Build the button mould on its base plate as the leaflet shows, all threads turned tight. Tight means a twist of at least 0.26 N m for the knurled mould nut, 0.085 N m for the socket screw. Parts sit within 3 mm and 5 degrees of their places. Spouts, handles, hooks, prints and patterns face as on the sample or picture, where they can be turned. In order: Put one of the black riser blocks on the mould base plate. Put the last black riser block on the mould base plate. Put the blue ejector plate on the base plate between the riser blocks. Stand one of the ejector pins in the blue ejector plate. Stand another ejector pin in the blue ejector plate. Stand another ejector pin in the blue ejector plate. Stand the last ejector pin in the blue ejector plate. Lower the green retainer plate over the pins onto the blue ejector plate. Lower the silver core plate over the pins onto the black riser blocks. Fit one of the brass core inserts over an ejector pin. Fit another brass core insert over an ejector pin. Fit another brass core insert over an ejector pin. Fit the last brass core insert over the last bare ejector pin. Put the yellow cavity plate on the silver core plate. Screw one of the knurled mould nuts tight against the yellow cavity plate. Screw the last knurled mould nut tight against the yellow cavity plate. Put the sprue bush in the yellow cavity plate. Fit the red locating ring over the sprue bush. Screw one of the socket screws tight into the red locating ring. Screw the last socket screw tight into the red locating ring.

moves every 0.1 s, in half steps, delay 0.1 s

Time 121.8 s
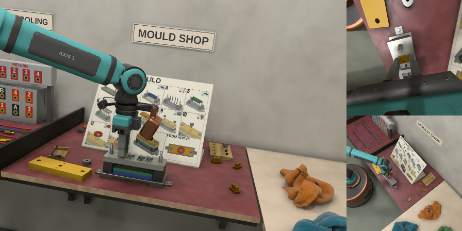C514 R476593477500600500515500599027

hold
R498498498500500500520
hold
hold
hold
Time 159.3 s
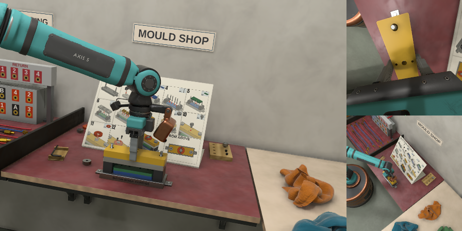C514 R487592475500600500515500599058

hold
R498498500500500500500
R498488500
R498466500
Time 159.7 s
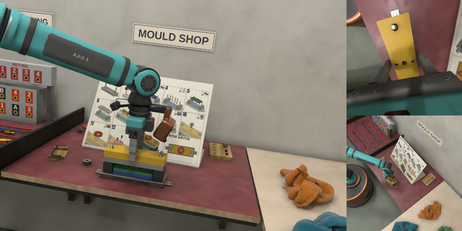C514 R487592475500600500515500599072

R481448505500484500500
R452436517500458500500
R421442529500432500500
R401454538500412500500
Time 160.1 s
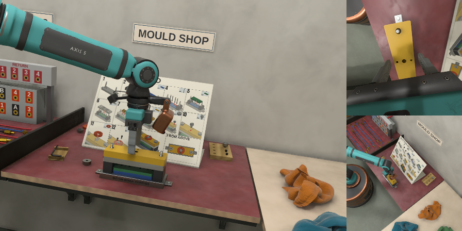C514 R483585476500600500504500600072

R390466541500402500500
R385476544500398500500
R383486543500396500500
R384494544502396501500
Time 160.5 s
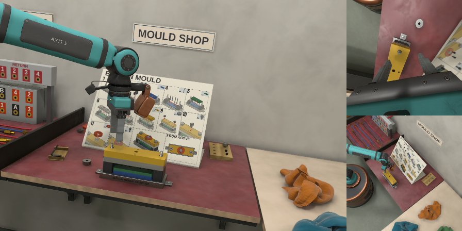C514 R467580483500600500455501589072

R387518542502400501500
R396552540502408501500
R416582530501426501500
R444600522501450502500
